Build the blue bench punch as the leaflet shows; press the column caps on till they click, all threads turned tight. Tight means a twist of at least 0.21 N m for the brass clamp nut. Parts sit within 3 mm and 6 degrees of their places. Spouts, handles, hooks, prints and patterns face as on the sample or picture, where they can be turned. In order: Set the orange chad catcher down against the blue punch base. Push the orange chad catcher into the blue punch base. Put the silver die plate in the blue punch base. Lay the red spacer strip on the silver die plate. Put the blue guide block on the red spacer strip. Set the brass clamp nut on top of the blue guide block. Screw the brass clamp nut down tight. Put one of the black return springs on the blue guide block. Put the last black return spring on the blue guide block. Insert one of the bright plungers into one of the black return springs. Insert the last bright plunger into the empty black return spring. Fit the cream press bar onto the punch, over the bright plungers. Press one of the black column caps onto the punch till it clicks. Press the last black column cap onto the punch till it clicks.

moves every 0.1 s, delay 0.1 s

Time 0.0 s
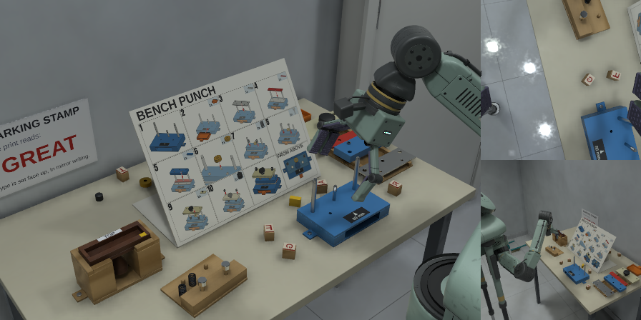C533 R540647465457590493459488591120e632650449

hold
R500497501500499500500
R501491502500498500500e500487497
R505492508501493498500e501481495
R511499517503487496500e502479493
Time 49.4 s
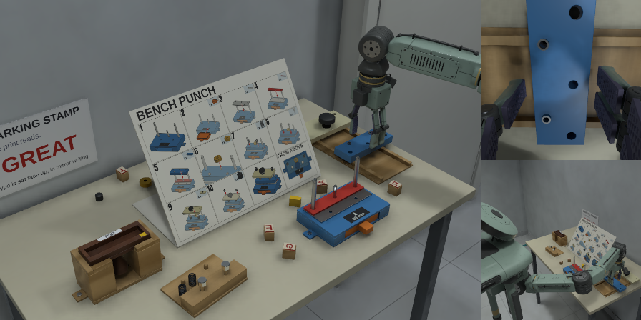C533 R578698583500600500562500422066e652645531

R500511500
R500510500
hold
R500502500
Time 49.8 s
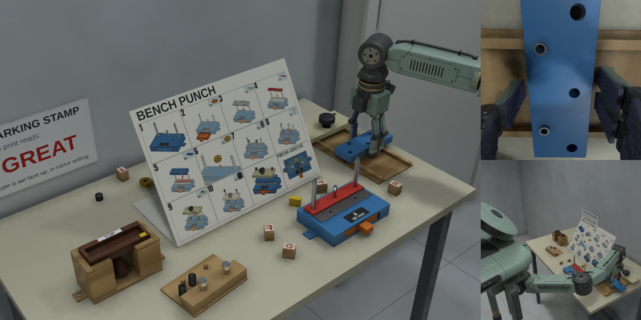C533 R578702583500600500563500422066e652646532

hold
R500500500500499500479
hold
R500500500500500500500
hold
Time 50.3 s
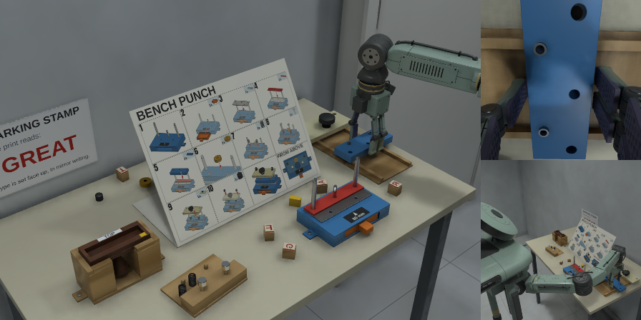C533 R578702583500600500563500423059e652647532

hold
hold
hold
hold
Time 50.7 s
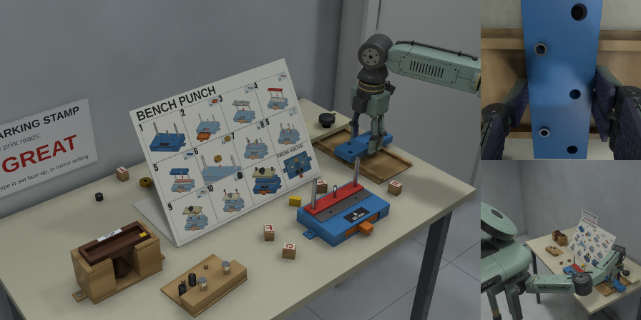C533 R578702583500600500563500422057e652647532

hold
hold
R500493500
R500484500
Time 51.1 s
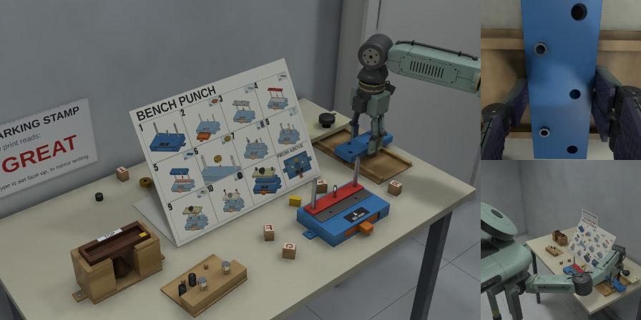C533 R578702583500600500563500422057e652647532

R499470498500503500500
R498460494500508500500e497479496
R495462487500519500500e499477495
R492470480500530500500e501480495
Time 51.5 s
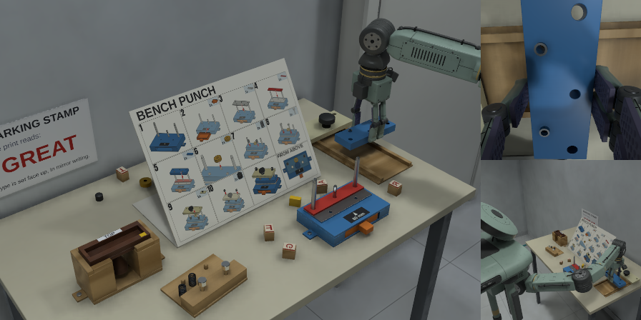C533 R578691582500600500557500418057e651642531

R490479475500538500500e502483495
R489482473500540500500e502484495
R490484473500540500500e501485495
R490484473500540500500e500484495
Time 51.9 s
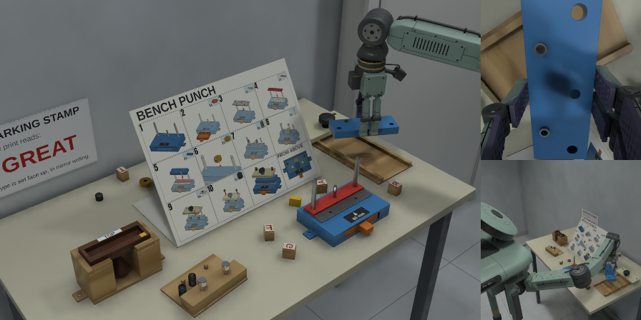C533 R573682572500600500507500400057e652634529

R490485474499540500500e499483494
R489486474499540500500e498483494
R489487473500540500500e498487495
R489488472500540500500e499495498
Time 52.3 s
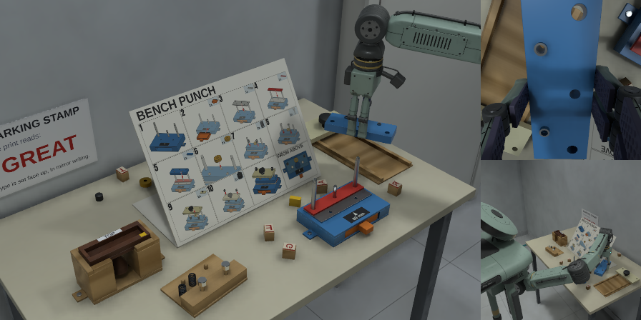C533 R569677561501600500452500412057e652628527

R489489472500540501500e498494498
R489490472499540501500e497497499
R489491472499541500500e496498499
R489493472500540500500e495497499
